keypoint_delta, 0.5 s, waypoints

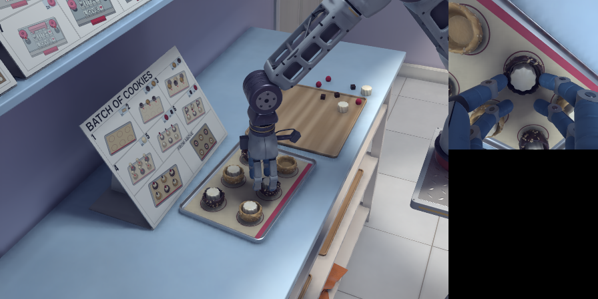R 56 835 979, 0 100 0, 12 0 -99, 38, tips 18 -26 147, 18 27 147, -18 21 146, -18 -22 146. Camera 1743, -3 60 80, 100 5 0

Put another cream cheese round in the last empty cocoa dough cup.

R520450520499500504501500496t500500500i500500500m500505501r500496500
